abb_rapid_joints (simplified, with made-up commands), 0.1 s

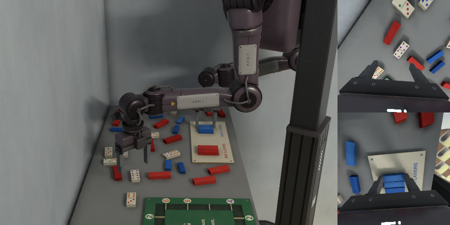R joints -13 6 -38 95 24 -81 75, 308 -45 22, 0 0 -100, -86 -50 0, 59. L joints -7 -5 34 99 27 -91 99, 322 440 76, 0 0 -100, -34 -94 0, 90. Torso joints 860. Base. Camera -407 1426 813, 47 -78 -41, -85 -52 0
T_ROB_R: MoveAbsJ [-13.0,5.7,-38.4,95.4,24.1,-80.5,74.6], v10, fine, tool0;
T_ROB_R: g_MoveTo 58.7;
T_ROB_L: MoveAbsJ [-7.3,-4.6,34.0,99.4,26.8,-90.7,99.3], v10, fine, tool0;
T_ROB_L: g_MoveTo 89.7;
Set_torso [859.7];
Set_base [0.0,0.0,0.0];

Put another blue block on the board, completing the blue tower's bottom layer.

T_ROB_R: MoveAbsJ [-13.0,5.6,-38.3,95.2,24.0,-80.4,74.5], v10, fine, tool0;
T_ROB_R: g_MoveTo 74.7;
Set_base [-0.1,0.1,0.0];
